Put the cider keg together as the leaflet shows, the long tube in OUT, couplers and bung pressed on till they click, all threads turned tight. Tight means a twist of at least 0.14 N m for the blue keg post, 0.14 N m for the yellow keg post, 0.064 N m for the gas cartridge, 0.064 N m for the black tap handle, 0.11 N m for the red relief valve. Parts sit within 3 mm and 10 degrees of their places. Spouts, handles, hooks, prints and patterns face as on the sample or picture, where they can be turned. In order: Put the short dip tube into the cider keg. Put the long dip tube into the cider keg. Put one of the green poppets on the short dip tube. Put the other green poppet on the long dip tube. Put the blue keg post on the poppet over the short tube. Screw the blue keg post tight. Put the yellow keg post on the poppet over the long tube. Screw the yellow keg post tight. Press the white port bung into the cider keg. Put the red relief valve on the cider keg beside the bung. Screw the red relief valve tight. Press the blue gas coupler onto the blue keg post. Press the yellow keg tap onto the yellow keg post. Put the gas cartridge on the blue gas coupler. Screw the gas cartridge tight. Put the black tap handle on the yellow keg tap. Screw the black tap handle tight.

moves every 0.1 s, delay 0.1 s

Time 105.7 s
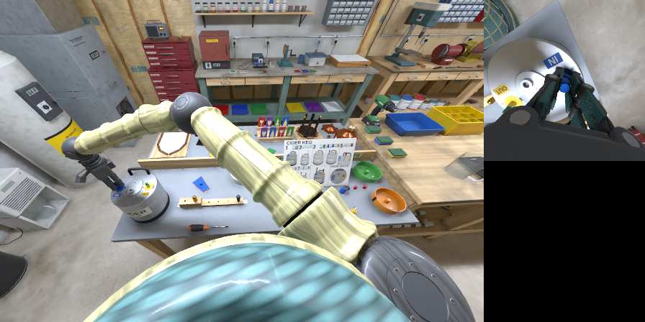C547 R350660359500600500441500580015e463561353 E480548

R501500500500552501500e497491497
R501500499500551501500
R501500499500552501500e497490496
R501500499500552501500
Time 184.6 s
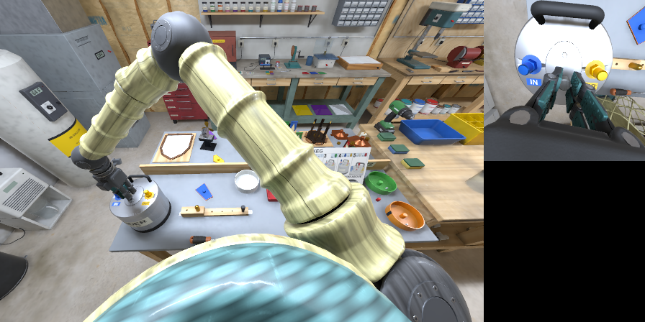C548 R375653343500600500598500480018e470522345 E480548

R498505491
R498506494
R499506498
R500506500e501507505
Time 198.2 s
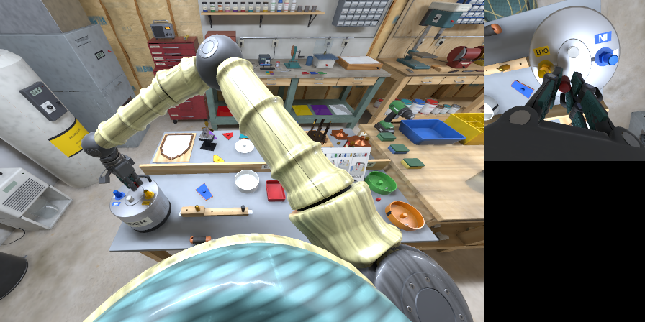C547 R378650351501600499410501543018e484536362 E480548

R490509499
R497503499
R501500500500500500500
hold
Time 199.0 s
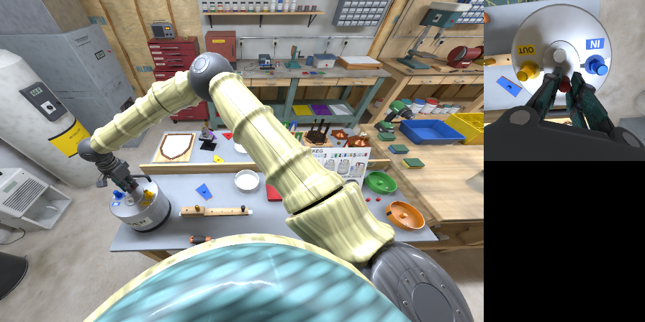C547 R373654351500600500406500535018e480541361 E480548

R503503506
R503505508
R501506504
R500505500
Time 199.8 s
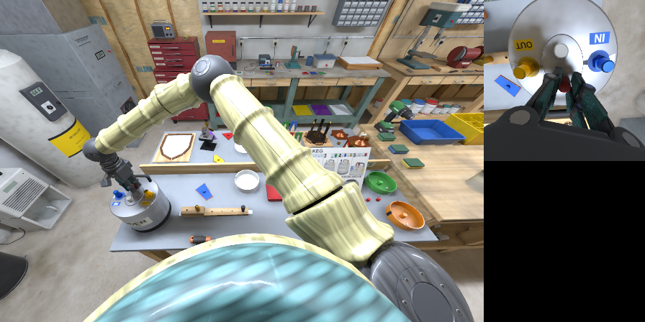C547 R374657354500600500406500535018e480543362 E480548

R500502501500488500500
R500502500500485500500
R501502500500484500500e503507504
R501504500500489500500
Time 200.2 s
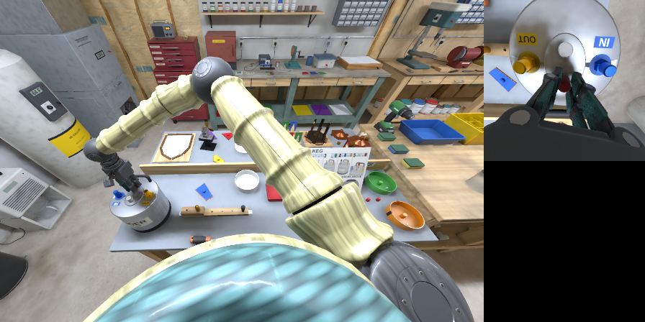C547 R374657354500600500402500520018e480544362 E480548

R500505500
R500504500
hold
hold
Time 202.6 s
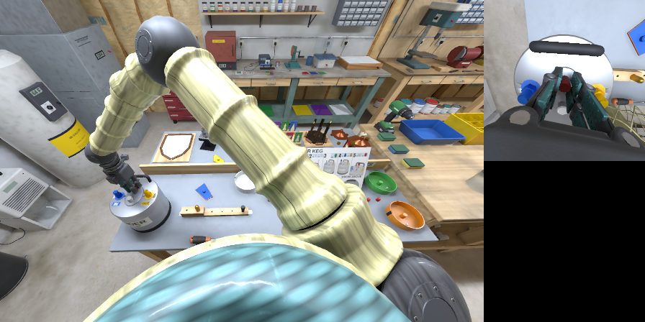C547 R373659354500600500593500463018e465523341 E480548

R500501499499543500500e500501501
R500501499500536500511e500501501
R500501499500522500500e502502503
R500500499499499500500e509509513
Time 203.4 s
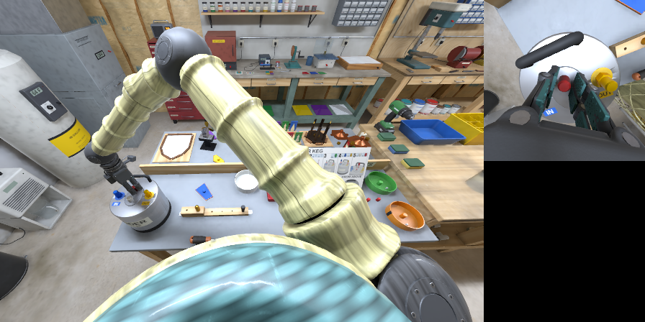C548 R373659354500600500584500446030e469529348 E480548

R500500500500446500500e513518518
R500500500500446500500
R501500500500446500500e512518515
R500500499500446500500
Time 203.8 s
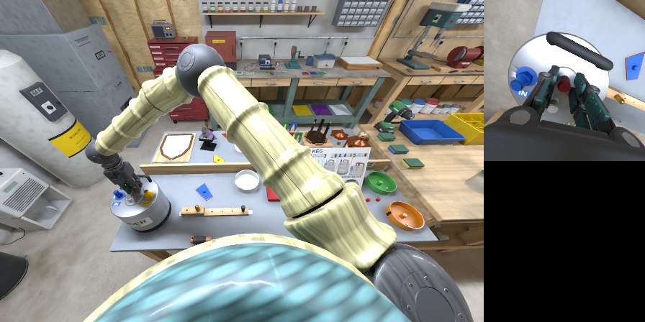C547 R374660354500600500597500526030e475537356 E480548

R500500500501448500500e509518512
R500500500501448500500
R500500500500448500500e507515509
R500500500500450500500
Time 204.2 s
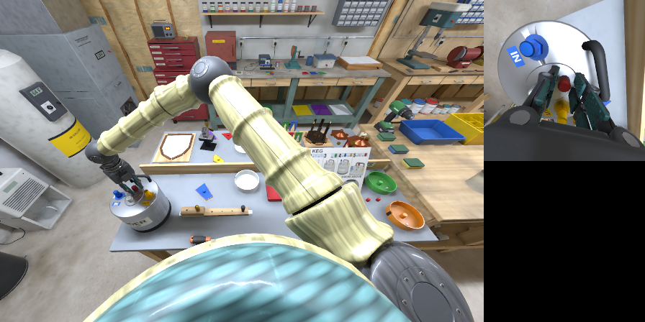C547 R374659354500600500539500592030e480546363 E480548

R500500500500452500500
R500500499500454500500
R500500499501452500500
R500500500501450500500e504511505
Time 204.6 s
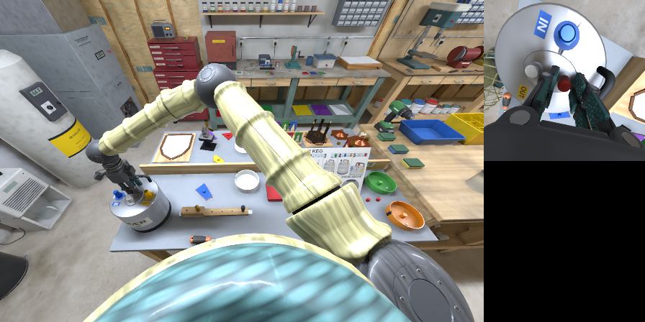C547 R374659354500600499476501597030e482549364 E480548

R500500500500449500500
R500500500500449500500e505515506
R500500500501448500500
R499501499501448500500e503513504
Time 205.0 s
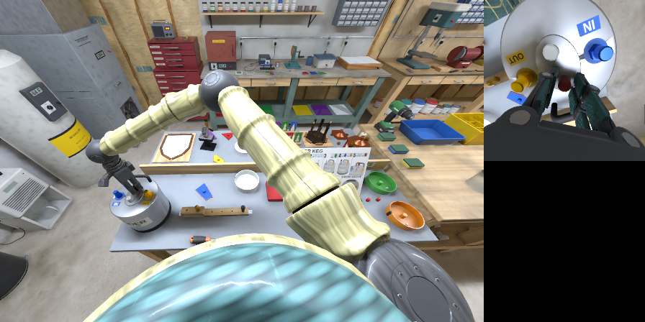C547 R374659354500600500414500552030e484554366 E480548

R500500499501448500500
R501500500500449500500e504510504
R501500501500449499500
R500500500500448499500e503512503
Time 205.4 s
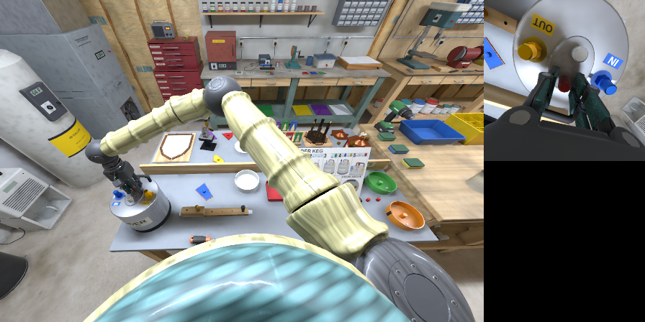C547 R374659354500600500403500476030e486558368 E480548

R499499499500449500500
R500501500500450500500e502508502
R500500500501454500486e502508502
R500500500500470500500
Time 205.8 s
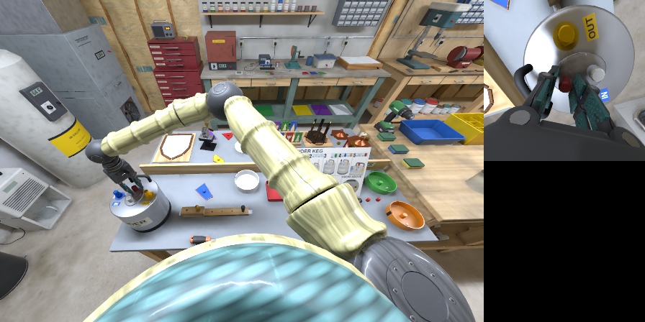C547 R374659354500600500456500410030e487563369 E480548

R500500500500487500500
R501500500500496500500
hold
R501500500500500500496
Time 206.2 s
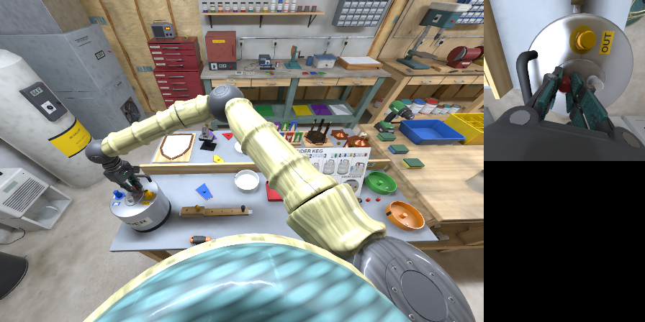C547 R374659354500600500476500403018e487564370 E480548

hold
hold
hold
R501500500500523500500e497488497
R501500500500545500500
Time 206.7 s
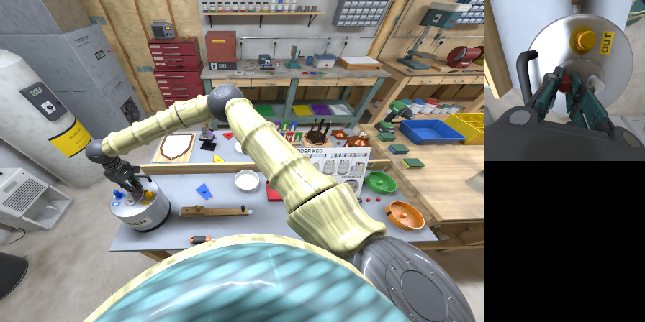C547 R374659354500600500476500403018e487564370 E480548

R500500500500552500500e496487496
R500500500500552500500
R501500501500552500500e495490496
R501500501500552500500
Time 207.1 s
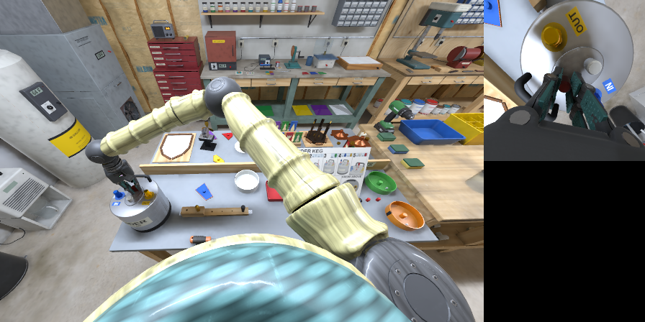C548 R373659354500600500412500452018e484556367 E480548

R500500500500552500500e496490496
R501500500500553500500
R501500500500552501500e497488496
R501500500500552500500
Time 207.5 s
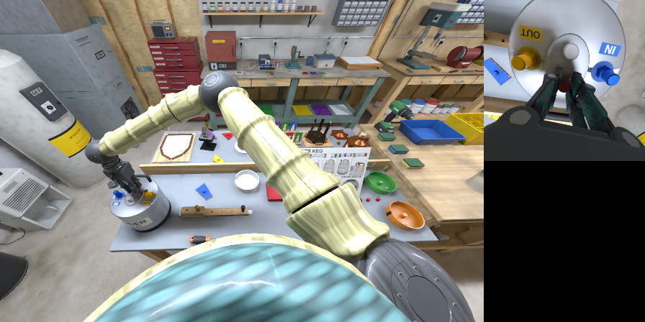C547 R373659354500600500402500520018e483552366 E480548

R501500500500551500500e495487494
R501500500500552500500
R501500500500552500500e493486492
R501500500500552500500
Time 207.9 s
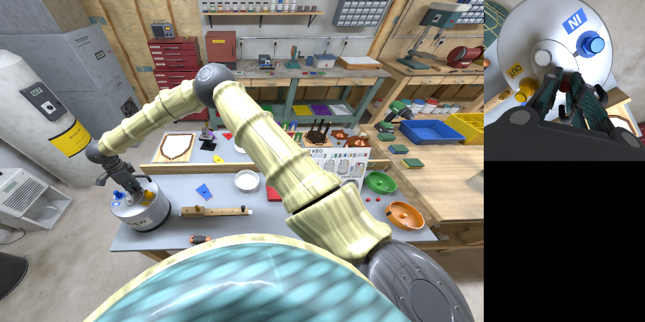C547 R373660354500600500445500584018e480547363 E480548

R501500500500552500500e493485491
R501500500500553500500
R501500500500554501500e490483488
R501500500500554500500
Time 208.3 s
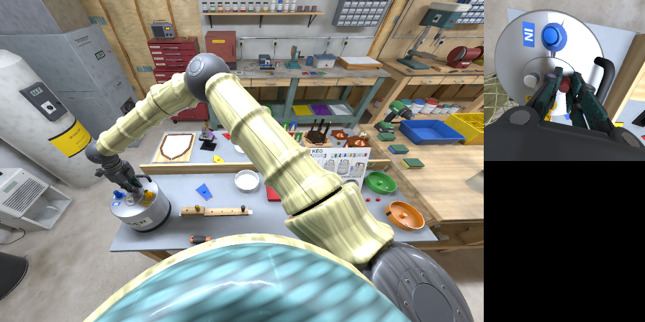C547 R374660354500600500522500598018e477540359 E480548

R501500500500554500500e489483485
R501500500500555500500
R501500500500555500500e487482482
R500500500500554500500
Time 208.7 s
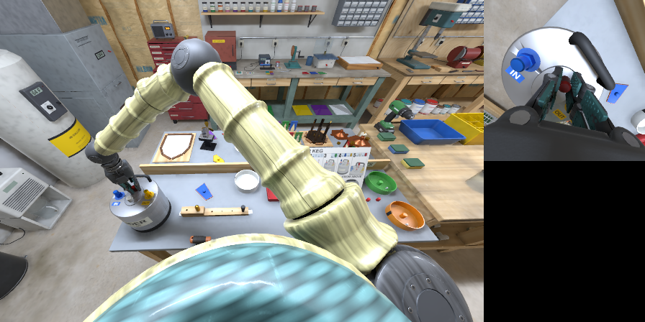C547 R374659354500600500587500549018e472532352 E480548

R500500500500554500500e486483480
R500500500500554500500
R500500500500553500500e489486481
R500500499500548500500e495494491
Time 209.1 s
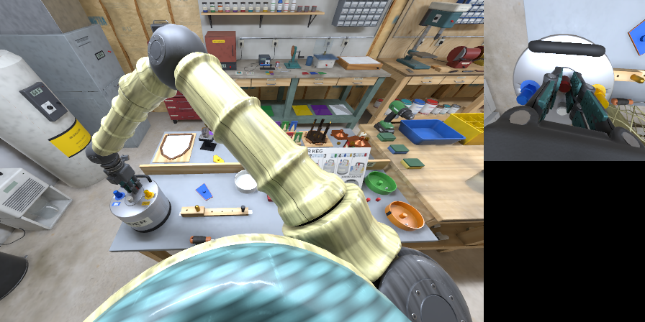C547 R373660354500600499595500469018e466526344 E480548

R500500499500544500511e497497495
R500500499500531500500e497498496
R500500499500514500500e501501502
R500500499500487500500e513513520
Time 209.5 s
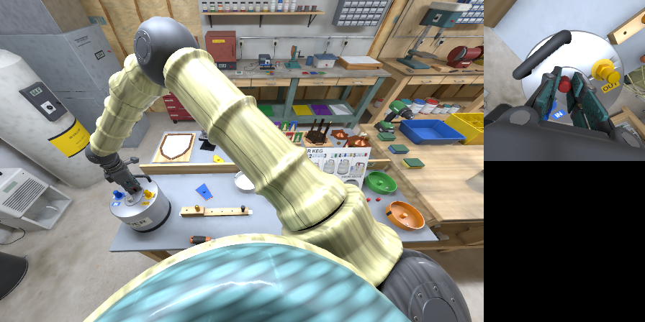C548 R374660354500600500558500419029e464523340 E480548

R500500501500461500500e523525534
R501500502500449500500e522526531
R501500502500446500500
R500500499500446500500e513519518
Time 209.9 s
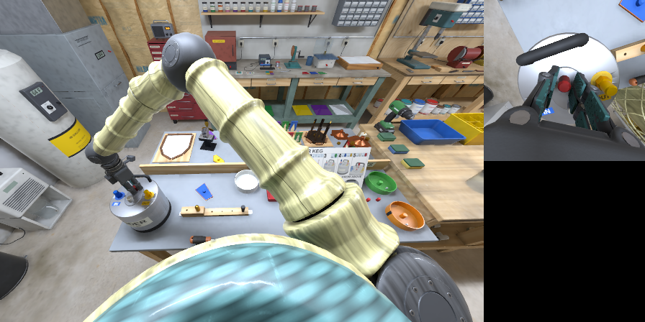C548 R373659353500600500593500462029e472533352 E480548

R499499498500446500500
R500500500500446500500e512518515
R501501501500446500500
R500501501501446500500e509516511
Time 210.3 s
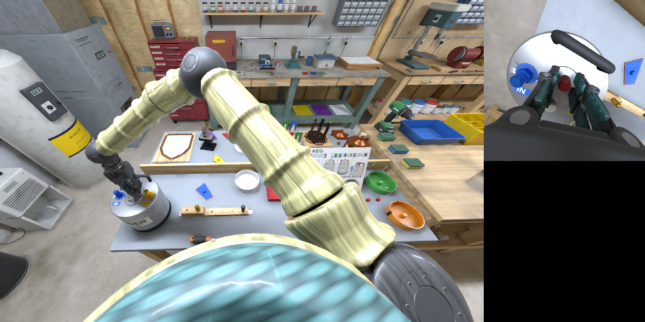C547 R374659354500600500594500533029e477539358 E480548

R499500499501447500500e508516510
R500500499500448500500e508516510
R500500500500448500500e507514508
R500500500501451500500
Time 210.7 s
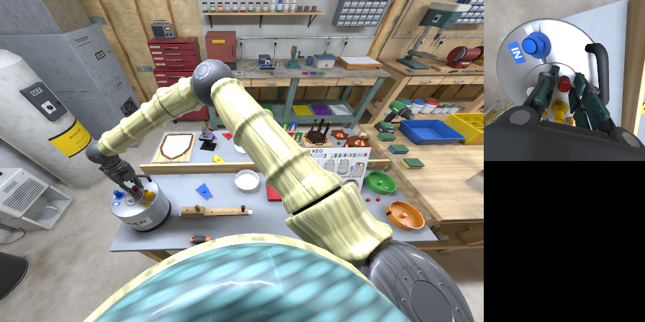C547 R374660354500600500540500591029e481547363 E480548

R500500500501453500500
R500499500500453500500
R500500500500452499500e505511505
R500500500500450500500
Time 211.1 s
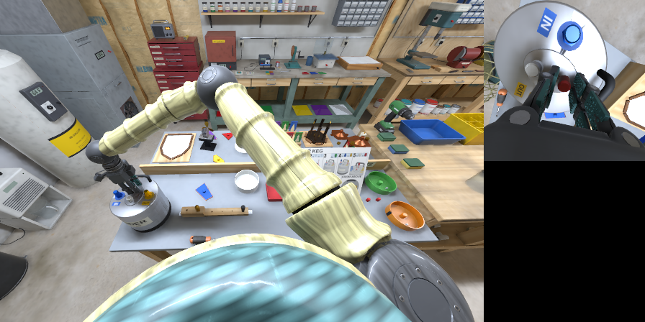C547 R374660354500600500468500595029e482550365 E480548

R500501500500449500500e505512505
R500500499501448500500e505512505
R500500499501448500500
R500500500501448500500e502509503
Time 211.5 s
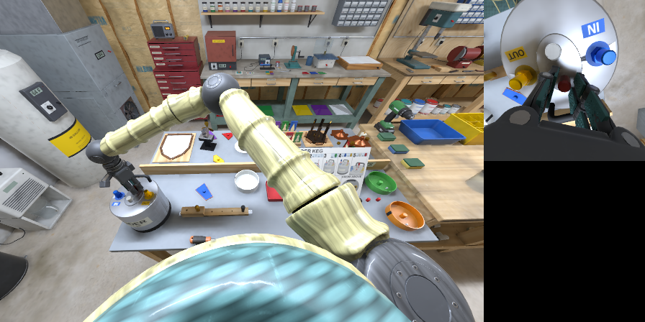C547 R374660354500600500406500535029e484556367 E480548

R500500500500449500500e504512504
R501500500500449500500e504511504
R500499500500448500500e503509503
R500499499501448500500e501508502
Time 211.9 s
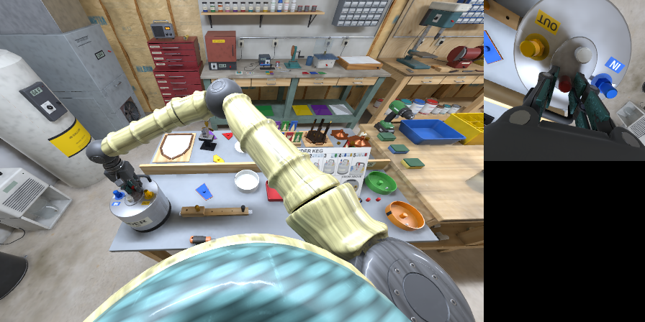C548 R374660354500600500405500468029e486560369 E480548

R500501499501450500500e502508502
R500500500500451499500e502510502
R500500501500460500486
R500500500500478500500
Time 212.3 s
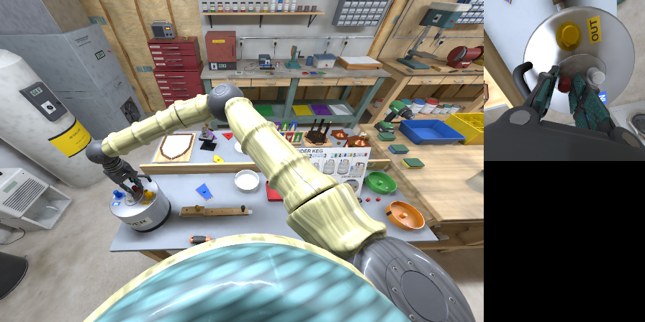C547 R374660354500600500462500407029e487564370 E480548

R500500499500491500500
hold
hold
R500499501500500500496
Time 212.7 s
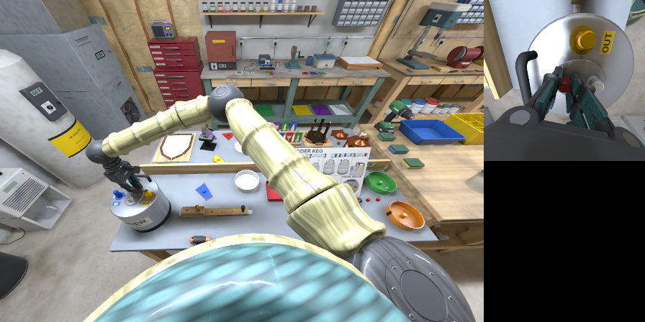C547 R374660354500600500475500403018e487564370 E480548

hold
hold
R500500500500522500500e497488497
R500500500500544500500
R500500500500552500500e496486496
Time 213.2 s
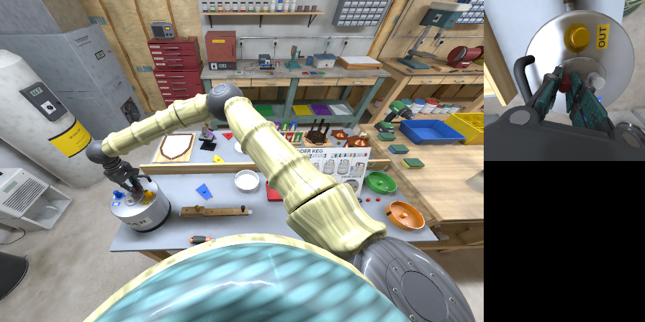C548 R373660354500600500454500411018e486563369 E480548

R500500500500553500500e499493498
R500500501500552500500
R500500501500551500500e496489496
R500500501500552500500
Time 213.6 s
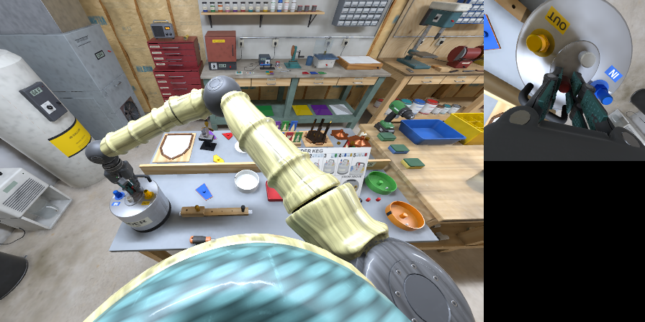C548 R373660354500600500404500471018e484557367 E480548

R501500501500552500500e497488496
R501500501500552500500
R501500501500552500500e496488495
R501500500500551500500
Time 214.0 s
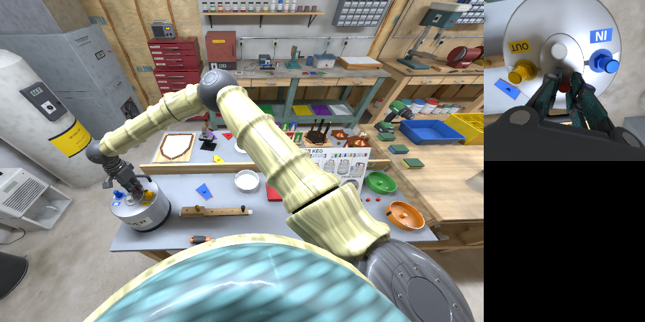C547 R374660354500600500412500548018e483552365 E480548

R501500500500552500500e496487494
R501500500500552500500
R501500500500552500500e493486492
R501500500500552500500
